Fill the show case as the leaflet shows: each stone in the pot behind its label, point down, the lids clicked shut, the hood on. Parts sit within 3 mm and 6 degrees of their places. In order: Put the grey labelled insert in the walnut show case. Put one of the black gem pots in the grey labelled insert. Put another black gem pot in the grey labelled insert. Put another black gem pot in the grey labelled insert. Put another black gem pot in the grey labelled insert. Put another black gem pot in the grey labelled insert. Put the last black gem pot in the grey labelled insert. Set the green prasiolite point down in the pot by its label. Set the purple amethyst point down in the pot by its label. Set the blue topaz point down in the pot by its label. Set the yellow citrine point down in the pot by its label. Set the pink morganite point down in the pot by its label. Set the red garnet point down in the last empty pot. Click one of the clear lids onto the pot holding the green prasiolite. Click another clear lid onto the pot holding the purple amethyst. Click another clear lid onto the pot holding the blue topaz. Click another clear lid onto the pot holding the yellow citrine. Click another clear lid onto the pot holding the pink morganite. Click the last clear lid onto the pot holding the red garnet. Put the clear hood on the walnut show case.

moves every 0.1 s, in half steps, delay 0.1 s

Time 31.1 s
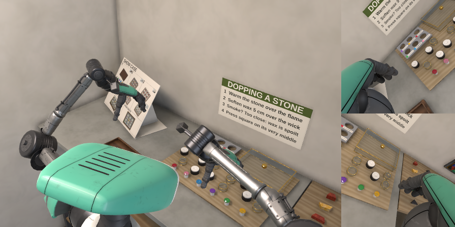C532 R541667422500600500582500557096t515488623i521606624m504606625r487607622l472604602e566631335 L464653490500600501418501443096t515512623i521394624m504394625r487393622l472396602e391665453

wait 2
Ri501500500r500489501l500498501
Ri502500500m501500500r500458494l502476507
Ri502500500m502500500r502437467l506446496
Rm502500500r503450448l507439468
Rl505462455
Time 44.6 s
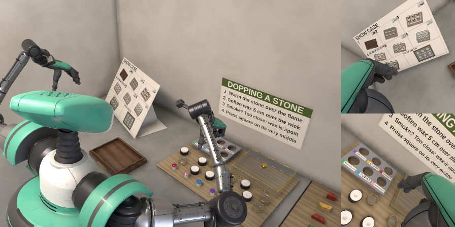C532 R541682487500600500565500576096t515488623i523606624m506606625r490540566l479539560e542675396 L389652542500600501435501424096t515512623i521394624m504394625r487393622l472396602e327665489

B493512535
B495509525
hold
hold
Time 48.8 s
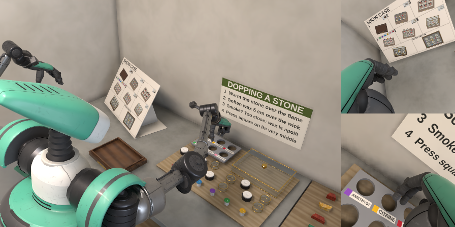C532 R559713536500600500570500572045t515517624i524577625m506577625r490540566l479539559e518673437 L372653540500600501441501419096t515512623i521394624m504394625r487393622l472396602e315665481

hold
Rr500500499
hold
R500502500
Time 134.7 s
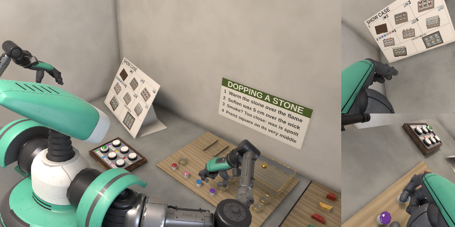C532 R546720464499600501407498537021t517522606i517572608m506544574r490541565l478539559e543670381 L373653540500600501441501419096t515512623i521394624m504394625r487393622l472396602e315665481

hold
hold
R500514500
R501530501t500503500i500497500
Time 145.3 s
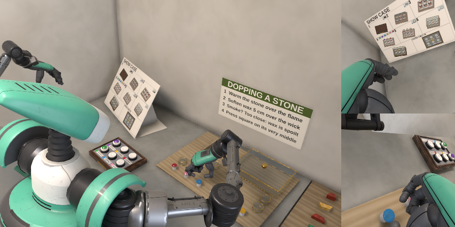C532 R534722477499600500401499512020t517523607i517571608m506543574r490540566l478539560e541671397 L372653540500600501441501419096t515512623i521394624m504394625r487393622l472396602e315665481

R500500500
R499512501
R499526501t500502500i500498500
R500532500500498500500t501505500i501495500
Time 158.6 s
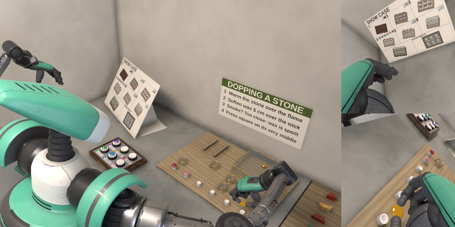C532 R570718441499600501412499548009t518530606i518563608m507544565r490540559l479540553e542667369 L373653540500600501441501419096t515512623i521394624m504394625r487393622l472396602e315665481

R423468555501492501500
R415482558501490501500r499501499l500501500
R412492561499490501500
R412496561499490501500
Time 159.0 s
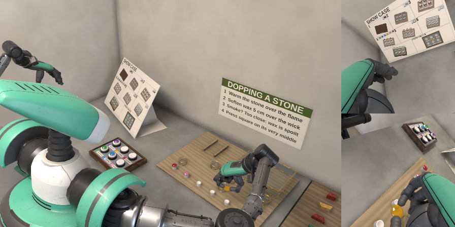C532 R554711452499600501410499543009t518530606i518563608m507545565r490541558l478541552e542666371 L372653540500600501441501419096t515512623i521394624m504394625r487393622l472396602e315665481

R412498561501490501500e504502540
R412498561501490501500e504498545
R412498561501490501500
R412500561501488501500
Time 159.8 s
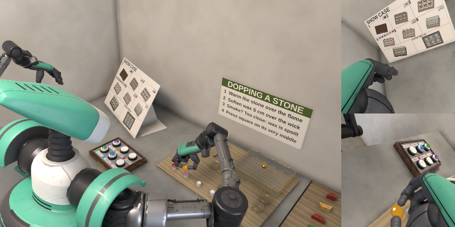C532 R517710479499600500404499528009t518530606i518563608m507545565r490542557l478542552e542668393 L373653540500600501441501419096t515512623i521394624m504394625r487393622l472396602e315665481

R412500561501490501500
R412500561501490501500
R414500560501490499500
R412498561501490499500e461496579
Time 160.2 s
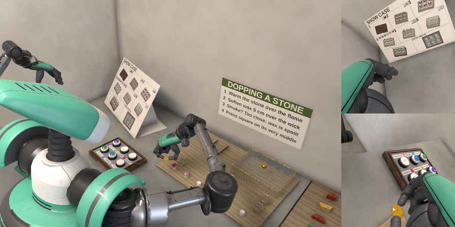C532 R498710492498600500402498521009t518530606i518563608m507545565r490542557l478542552e538669410 L372653540500600501441501419096t515512623i521394624m504394625r487393622l472396602e315665481

R412498561501490501500e455494579
R412498561501490501500e448496577
R412500561501488499500e440498577
R412500561501488499500e432498573
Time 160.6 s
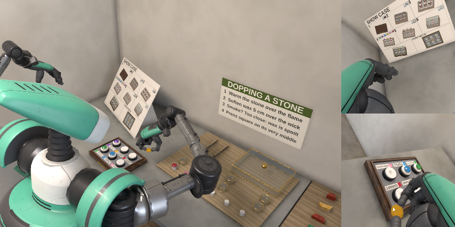C532 R479710506498600500401498513009t518530606i518563608m507545565r490542557l478542552e528668427 L372653540500600501441501419096t515512623i521394624m504394625r487393622l472396602e315665481

R412506561503490500500e426498570
R415512558501492501500e419498566
R425522552501494501500e421498553
R439530543503496500500e432494541
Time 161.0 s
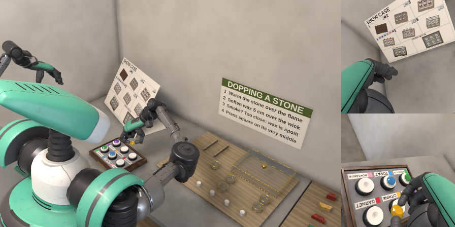C532 R460712519498600500400498505009t518530606i518563608m507545565r490542557l478542552e511668443 L372653540500600501441501419096t515512623i521394624m504394625r487393622l472396602e315665481

R465534527e456500524
R487532512
R498520504
hold
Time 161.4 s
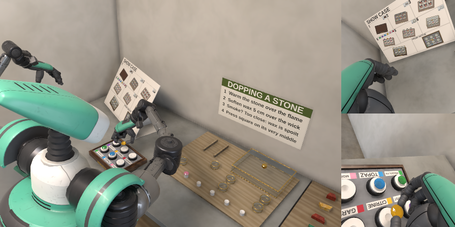C532 R451718525498600500400498504009t518530606i518563608m507545565r490542557l478542552e501668449 L372653540500600501441501419096t515512623i521394624m504394625r487393622l472396602e315665481

hold
hold
R500510500
R501522501
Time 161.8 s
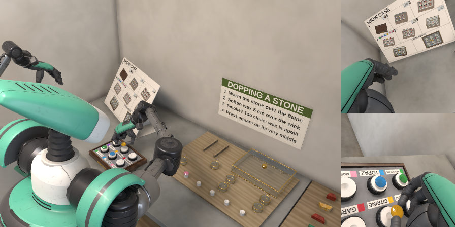C532 R451719525498600501400498504009t518530606i518563608m507545565r490542557l478542552e501669449 L372653540500600501441501419096t515512623i521394624m504394625r487393622l472396602e315665481

R500526503
R499522501
R499512499t499502499i501494497r500501500
hold
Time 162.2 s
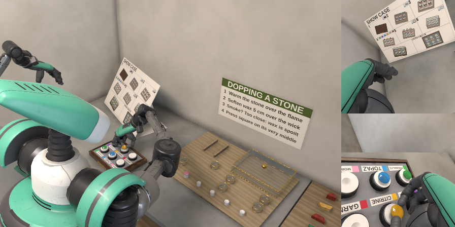C532 R451724526498600501400498504009t518530606i518563608m507545565r490542557l478542552e499671449 L372653540500600501441501419096t515512623i521394624m504394625r487393622l472396602e315665481

hold
R500500500t500501500i501497499
Rt500500499i500500501r500499500
R500500500t500499500i500501500
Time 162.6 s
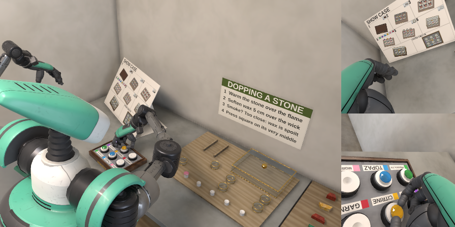C532 R451725526498600501400498504009t518530607i518563608m507545565r490543558l478542552e500671449 L372653540500600501441501419096t515512623i521394624m504394625r487393622l472396602e315665481

Rt500498500i499502500
Rt500497501i499503500
Rt500497500i500504500
Rt499495500i499506499m500499504r500499504l501498503
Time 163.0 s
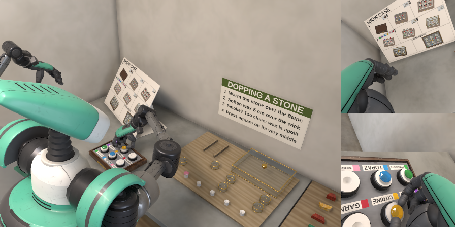C532 R451725526498600501400498504012t518528607i517565609m507545565r490542558l478542552e499671449 L372653540500600501441501419096t515512623i521394624m504394625r487393622l472396602e315665481

Rm500499507l500499503
Rm500499507l501498503
Rm500500505r500500502l501498503
Rr500500502
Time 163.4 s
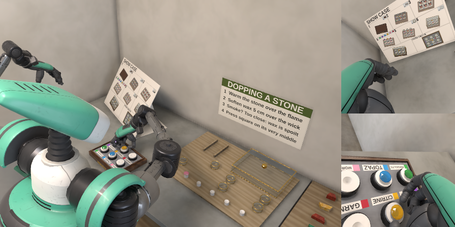C532 R451725526498600501400498504019t517523607i517571608m507544571r490541561l478540555e499671449 L372653540500600501441501419096t515512623i521394624m504394625r487393622l472396602e315665481

Rm500500502r500500502l500500502
Rr500500502
Rr500500502l500500501
Rr500500502l500500501
Rl500500501
hold
R500490500i500501500
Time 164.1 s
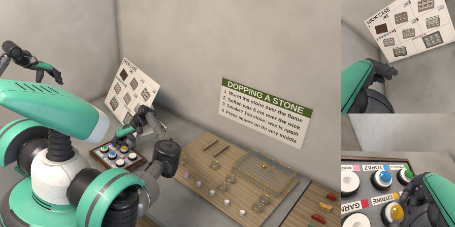C532 R451725526498600501400498504020t517523607i517571608m507544574r490540566l478539559e499671449 L372653540500600501441501419096t515512623i521394624m504394625r487393622l472396602e315665481

R500470500
R506454497
R516448491
R536454480500502500500e542476483
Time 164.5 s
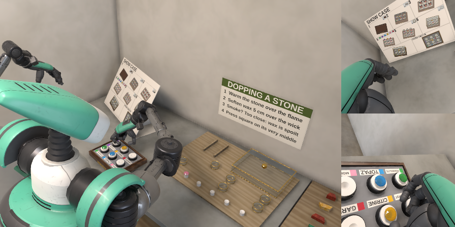C532 R452718525498600501400498504020t517523607i517572608m507544574r490540566l478539559e501669449 L372653540500600501441501419096t515512623i521394624m504394625r487393622l472396602e315665481

R562464467500506500500e565480468
R583476457499508499500e576490452
R594484452499508501500e576496444
R597492449499508501500e572500440
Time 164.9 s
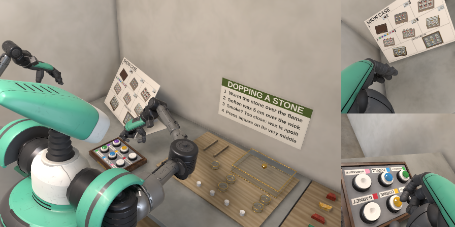C532 R466711518499600501400499508020t517523607i517572608m507544574r490540566l478539559e513665442 L372653540500600501441501419096t515512623i521394624m504394625r487393622l472396602e315665481

R599498448497508500500e565502435
R600500449499508499500e557502435
R600500449500508500500e551500434
R599500448499508501500e544500435
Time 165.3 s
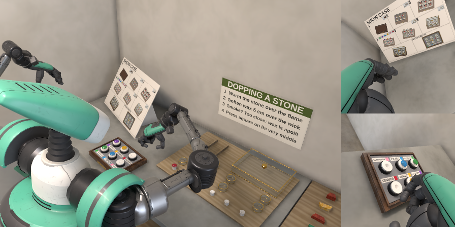C532 R487710507499600502401499514020t517523607i517572608m507544574r490540566l478539559e528665428 L372653540500600501441501419096t515512623i521394624m504394625r487393622l472396602e315665481

R599502448497508500500e537504439
R597506452499508499500e531502439
R597514452499508499500e527504443
R586524454497508500500e519508450
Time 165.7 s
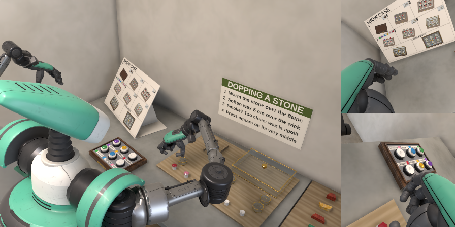C532 R508711496499600501402499520020t517523607i517572608m507544574r490540566l478539559e536666414 L372653540500600501441501419096t515512623i521394624m504394625r487393622l472396602e315665481

R570534463499506501500e513512461
R546538477500504500500
R522540488
R506530497
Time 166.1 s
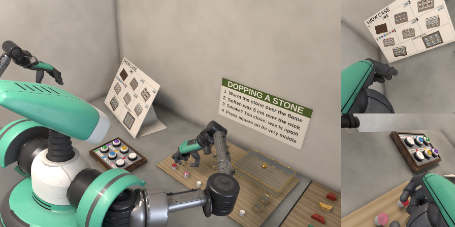C532 R521719489498600501403498524020t517523607i517572608m507544574r490540566l478539559e540668405 L373653540500600501441501419096t515512623i521394624m504394625r487393622l472396602e315665481

hold
hold
hold
R500514500
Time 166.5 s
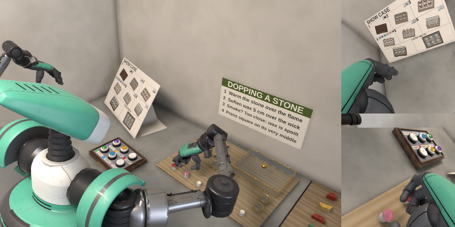C532 R521721489499600501403499524020t517523607i517572608m507544574r490540566l478539559e539670405 L372653540500600501441501419096t515512623i521394624m504394625r487393622l472396602e315665481

R500530500t500503500i500497500
R500536500t501505500i501495500
R500530500i501495500
R500520500i501495500
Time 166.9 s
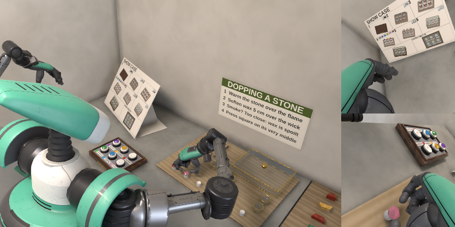C532 R521727489499600501403499524015t517526607i517568608m507544574r490540566l478539559e539672405 L373653540500600501441501419096t515512623i521394624m504394625r487393622l472396602e315665481

Ri500495500
Rt500501499i500495500
Rt500502499i500495500
Rt500503500i500499500
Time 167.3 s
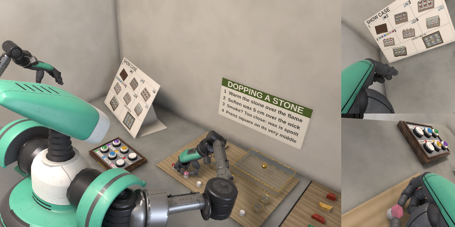C532 R521729489499600501403499524010t518528606i518563608m507544574r490540566l478539559e539673405 L372653540500600501441501419096t515512623i521394624m504394625r487393622l472396602e315665481

Rt500504501i500501500
Rt500504500
Rt500500499i500498499
Rt500501498i501495498m500500498r500500498l501501499
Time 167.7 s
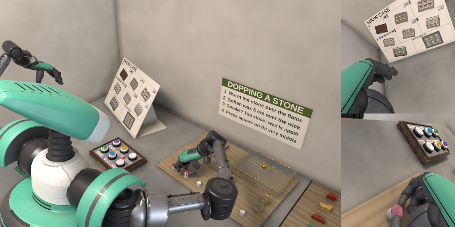C532 R522729489499600501403499524007t517532607i518563608m507544574r490540566l478539559e539673405 L373653540500600501441501419096t515512623i521394624m504394625r487393622l472396602e315665481

Ri501494498m500500497r500500497l501501497
Rt501503499m500500497
Rt500503499m500500497r500500497l500500498
R500496500m500500497r500500497l500500498
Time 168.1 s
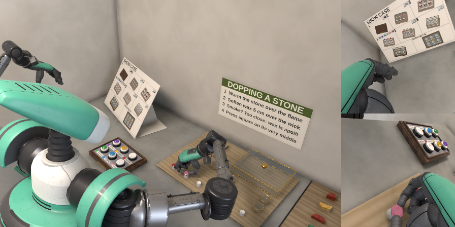C532 R521729489499600501403499524007t518531606i518562608m507544571r490540563l479540557e539673405 L372653540500600501441501419096t515512623i521394624m504394625r487393622l472396602e315665481

R500480500m500500497l500500498
R499462499m500500497r500500497l501501498
R494446500e504474499
R486442502m500500497r500501498l500501498e503470500
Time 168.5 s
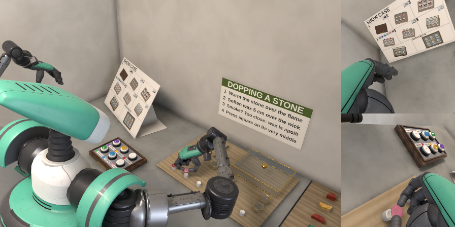C532 R521724489499600501403499524007t518531607i518562608m507544567r490540560l479540554e539672405 L373653540500600501441501419096t515512623i521394624m504394625r487393622l472396602e315665481

R467446506
R446456509500502500500
R423468514m500501499r500501499
R407476517499502501500
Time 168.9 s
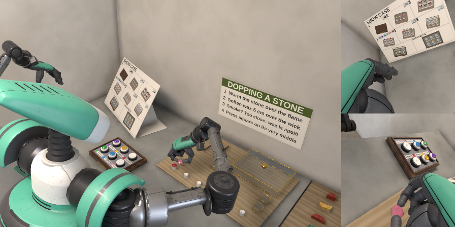C532 R513713491499600501403499525007t518531607i518562608m507544565r490541558l478541553e539667405 L372653540500600501441501419096t515512623i521394624m504394625r487393622l472396602e315665481

R399486520499502501500e490492528
R396492519500504500500e489492532
R394498518e486496535
R394498518501502501500e481498542
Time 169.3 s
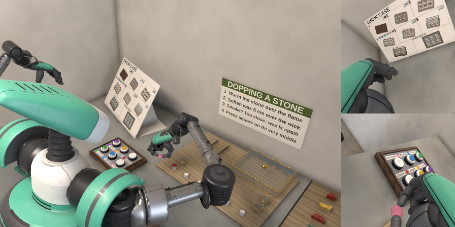C532 R491710495499600500404499527007t518531607i518562608m507545564r490542558l478541552e537665411 L372653540500600501441501419096t515512623i521394624m504394625r487393622l472396602e315665481

R394500518501502501500e478496544
R394502518
R397508518500502500500
R400512518500504500500
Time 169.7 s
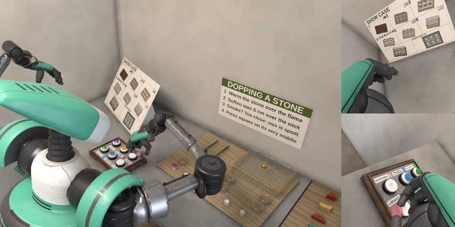C532 R468711499499600500404499528007t518531607i518562608m507545564r490542558l478541552e533665421 L372653540500600501441501419096t515512623i521394624m504394625r487393622l472396602e315665481

R413522514
R432530511e472504534
R459534508
R481530503
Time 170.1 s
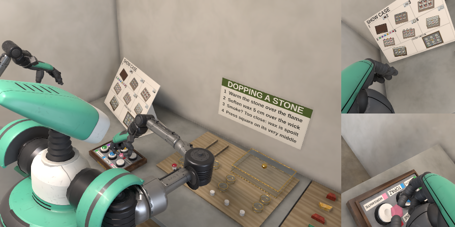C532 R451716502499600500404499529007t518531607i518562608m507545564r490542558l478541552e525666431 L372653540500600501441501419096t515512623i521394624m504394625r487393622l472396602e315665481

R494520500
hold
hold
hold
R501504501490500504500
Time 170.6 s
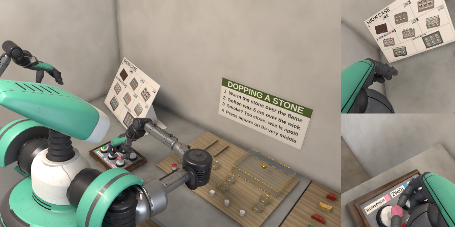C532 R450720503499600500404499529007t518531607i518562608m507545564r490542558l478541552e524667432 L372653540500600501441501419096t515512623i521394624m504394625r487393622l472396602e315665481

R503510503480500508500
R504514504476500509500
R503514506476500509500
R503516503484500506500
